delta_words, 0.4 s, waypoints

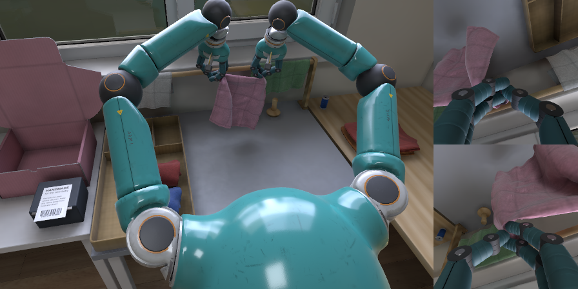R 151 463 890, -7 91 42, -98 -14 14, 0, tips 0 -4 142, 12 8 146, -12 2 144. L -18 449 853, -8 91 41, -97 -17 20, 0, tips 0 4 143, 12 -3 145, -12 -7 146. Base. Camera 721, 0 65 76, 100 0 0

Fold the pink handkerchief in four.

R right 1 tipaway 0t500507496i500489496m500495498 L right 0 tipaway 0 open 1t500493497i500506498m500508497
